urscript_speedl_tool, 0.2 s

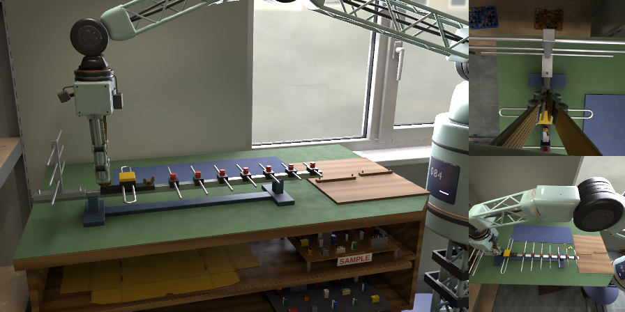R -333 382 1087, 0 100 0, -15 0 99, 3. Base. Camera 1293, 0 29 96, 100 0 0

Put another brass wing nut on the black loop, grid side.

speedl(in_tool([0.001, 0.004, 0.000, 0.00, 0.00, 1.52]), a=5)
rq_move(255)
set_base([0.000, 0.000, 0.00])
